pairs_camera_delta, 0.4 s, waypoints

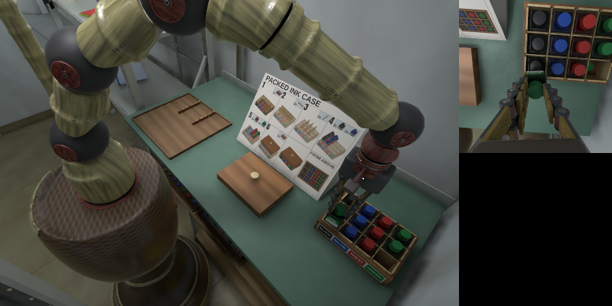R 297 140 627, 0 69 73, 73 50 -47, 25. Base. Camera 715, -2 -70 -72

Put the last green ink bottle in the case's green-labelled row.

position x=+115 y=+74 z=-68 rotation rx=-0.8 ry=+4.9 rz=+4.1 grip=-10
